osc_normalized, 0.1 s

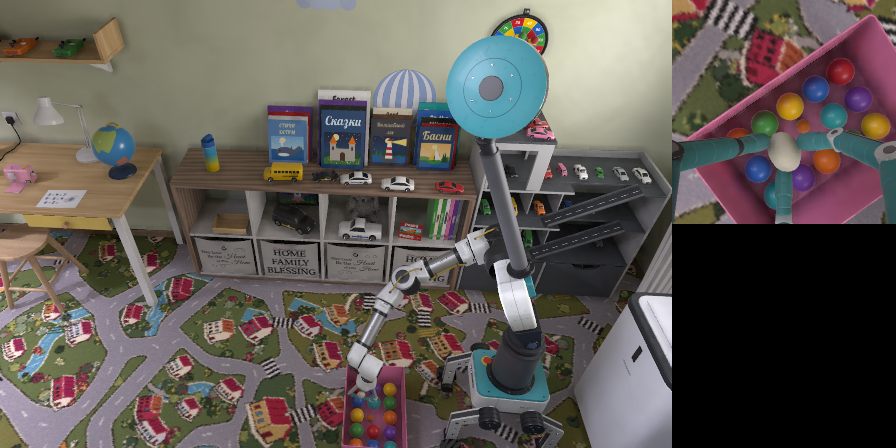R 620 118 316, 11 -14 -98, -88 -47 -3, 27, tips 0 -21 198, 17 10 198, -17 10 198. Base. Camera 603 1160 2213, 9 -74 -66, -99 -11 0

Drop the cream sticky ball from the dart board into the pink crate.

[-0.060, -0.039, -0.070, 0.014, 0.003, 0.014, 0.86, 0.000, 0.000, 0.000, 0.000, 0.000, 0.000, 0.000, 0.000, 0.000, 0.000, 0.000, 0.000]
